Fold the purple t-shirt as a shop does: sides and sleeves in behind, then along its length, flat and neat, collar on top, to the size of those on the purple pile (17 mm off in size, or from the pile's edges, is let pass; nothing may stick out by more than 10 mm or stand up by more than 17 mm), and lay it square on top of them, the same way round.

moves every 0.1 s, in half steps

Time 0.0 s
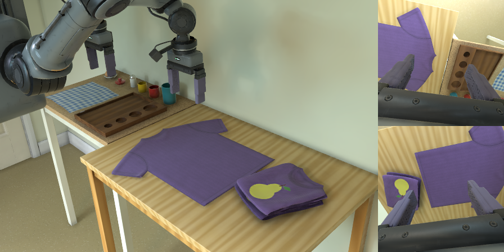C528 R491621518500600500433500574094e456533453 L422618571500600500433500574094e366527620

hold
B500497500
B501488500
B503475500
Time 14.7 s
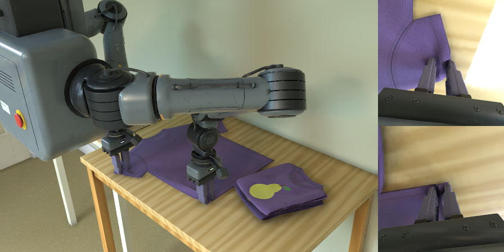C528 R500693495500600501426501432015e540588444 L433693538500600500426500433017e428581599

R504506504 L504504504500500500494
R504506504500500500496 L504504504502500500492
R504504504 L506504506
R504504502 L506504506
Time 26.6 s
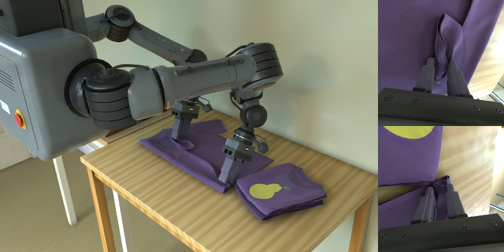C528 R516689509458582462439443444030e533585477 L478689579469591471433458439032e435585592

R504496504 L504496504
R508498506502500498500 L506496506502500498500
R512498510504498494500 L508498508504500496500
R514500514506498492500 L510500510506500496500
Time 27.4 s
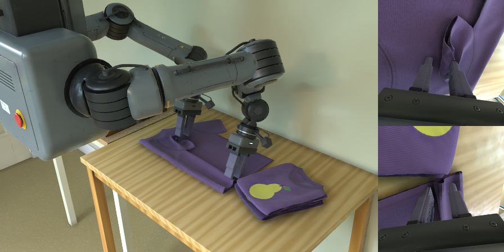C528 R522688515467589469435455440030e534583476 L483688584476594478430467436033e435583593

R526496524512500486500 L520496520510500490500
R528494526514500486500 L522496522510500490500
R530492528514500484500 L524494524510500490500
R530490528514500484500 L526492522510500488500
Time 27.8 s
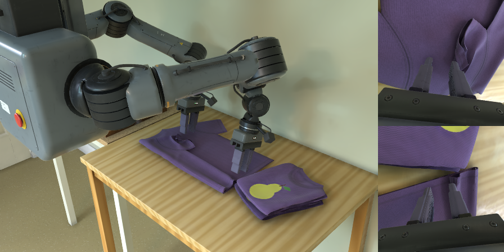C528 R528686520477595478430468436030e535581473 L488687588483597485428477434033e434582594

R528488528514500484500 L526490524510500488500
R528488526514500484500 L524488524510500488500
R530486524514500486500 L524484522510500490500
R526484522512500486500 L524482520508500490500
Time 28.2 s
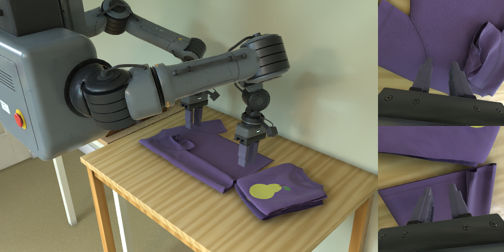C528 R534684526488599489427484433030e535578470 L493685594491599492427488433033e433579594

R524484522512500488500 L524480520508500490500
R522484520512500490500e500484492 L520480520508500492500
R520484516510500490500 L518482518506500494500
R514486514508500490500 L514486514506500494500
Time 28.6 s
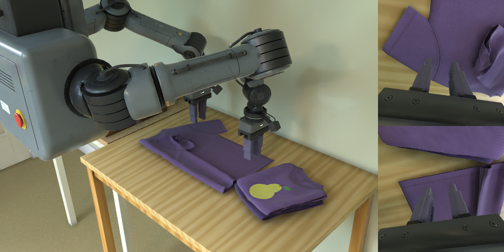C528 R539680530496600497427495432030e536575468 L498680598497600498426497433033e433576595

R512490512506500492500 L512488512
L506494506502500498500
L502498502
L500500500
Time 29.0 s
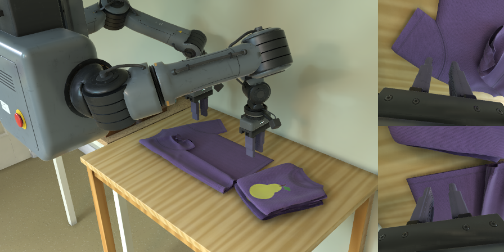C528 R541679532500600500426500432030e536574467 L499679600499600500426499433033e433576595

hold
R498500498 L498500496
R486500488 L482500482
R472500476 L464502466
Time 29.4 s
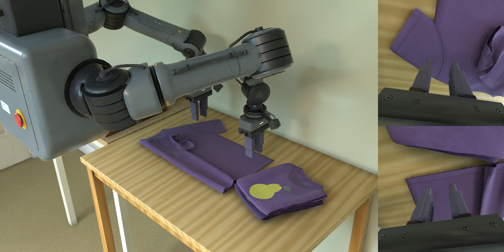C528 R540679531500600500427500432030e536574466 L498679598499600500426499433033e431575596

R466502470 L454504460
R466504470 L454502458500500498500
R468504470 L456502460
R466504470 L458504460
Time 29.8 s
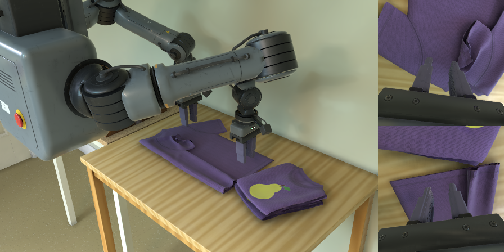C528 R532679524500600500426500432030e537574460 L488679589501600500426501432033e424572601

R468504470 L458506460
R470506472e502496482 L458506460
R470508474 L462506464
R472508476 L464508468
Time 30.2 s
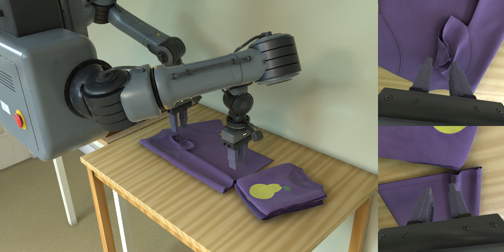C528 R525681518500600500427500432030e538574456 L479681580500600500426501432033e420572604

R476508478 L468510470
R480508482 L472510472
R484510486 L476510478
R486512488 L480512484
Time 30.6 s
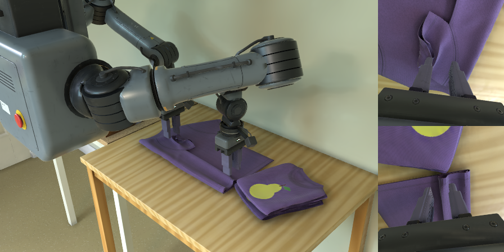C528 R521683514500600500427500432030e539576453 L473683574500600500426500432033e419573606

R490516490 L486516488
R494520494 L488520488
R496526496 L490526490
R496530496 L494530494
